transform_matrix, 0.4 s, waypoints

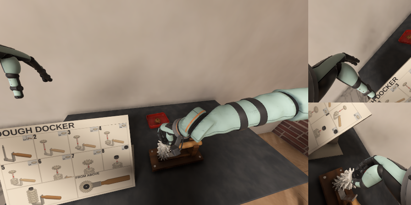R 434 -105 155, 0 0 -100, 89 46 0, 20, tips 13 24 104, 21 56 105, 5 57 105. L 489 275 397, 0 0 -100, -100 0 0, 81, tips 13 10 103, 18 -89 104, 3 -90 105. Base. Camera 185 -13 531, 81 -13 -58, -14 -99 3
right matrix: -0.460 0.888 -0.004 0.434 0.888 0.460 0.001 -0.105 0.002 -0.003 -1.000 0.155; gripper: 0.020; thumb: 0.013 0.024 0.104; index: 0.021 0.056 0.105; middle: 0.005 0.057 0.105
left matrix: 0.002 -1.000 -0.001 0.489 -1.000 -0.002 -0.002 0.275 0.002 0.001 -1.000 0.397; gripper: 0.081; thumb: 0.013 0.010 0.103; index: 0.018 -0.089 0.104; middle: 0.003 -0.090 0.105
base: 0.000 0.000 0.000

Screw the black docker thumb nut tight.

right matrix: -0.089 0.996 -0.007 0.433 0.996 0.089 -0.001 -0.105 0.000 -0.007 -1.000 0.155; gripper: 0.005; thumb: 0.015 0.043 0.097; index: 0.018 0.045 0.102; middle: 0.005 0.048 0.101
left matrix: 0.002 -1.000 -0.001 0.489 -1.000 -0.002 -0.002 0.275 0.002 0.001 -1.000 0.396
